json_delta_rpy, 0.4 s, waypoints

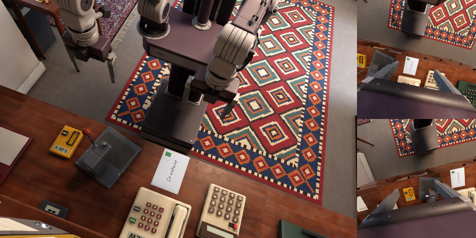R 453 -225 332, 0 0 -100, 0 100 0, 110. L 452 129 351, 0 0 -100, 0 100 0, 110. Camera 822 94 948, -45 -4 -89, -33 94 13

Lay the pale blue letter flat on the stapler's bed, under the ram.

{"right": {"position": {"x": 0.5, "y": -0.1, "z": -1.2}, "rotation": {"roll": 0.0, "pitch": -0.1, "yaw": 0.0}}, "left": {"position": {"x": 0.3, "y": -0.3, "z": -1.7}}}
